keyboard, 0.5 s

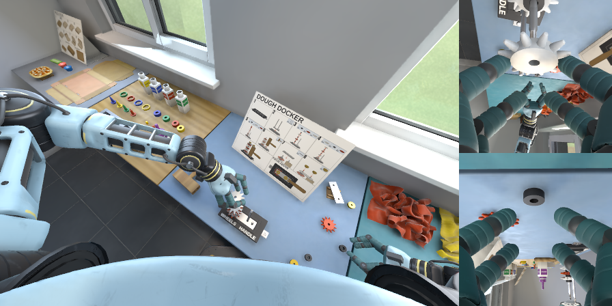R 434 651 37, -55 74 38, -57 0 -82, 31, tips 18 -24 131, 19 24 131, -19 24 131, -19 -24 131. L 30 497 174, 54 82 -19, 34 0 94, 39, tips 18 27 131, 19 -29 131, -19 -16 129, -19 16 129. Base. Camera 704, 0 82 57, 100 0 0

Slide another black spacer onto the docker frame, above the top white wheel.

L> f10 x15
